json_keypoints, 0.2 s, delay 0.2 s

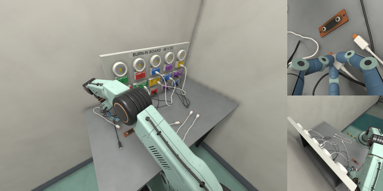R 481 82 851, -53 -37 -76, 64 41 -65, 8, tips 0 -10 144, 13 3 145, -11 4 145. Base. Head -31 39. Camera 75 165 1344, 66 -41 -63, -52 -85 0
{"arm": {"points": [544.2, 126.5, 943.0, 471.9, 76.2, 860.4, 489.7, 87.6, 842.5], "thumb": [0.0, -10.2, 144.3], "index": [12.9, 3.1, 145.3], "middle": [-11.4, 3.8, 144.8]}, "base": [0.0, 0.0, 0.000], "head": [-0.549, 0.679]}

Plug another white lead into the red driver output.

{"arm": {"points": [502.1, 145.0, 978.8, 466.7, 69.9, 891.6, 478.5, 80.9, 879.7], "thumb": [0.0, 1.7, 137.3], "index": [-8.1, -4.9, 133.1], "middle": [8.0, -4.9, 132.8]}, "base": [0.1, 0.0, 0.000], "head": [-0.548, 0.680]}
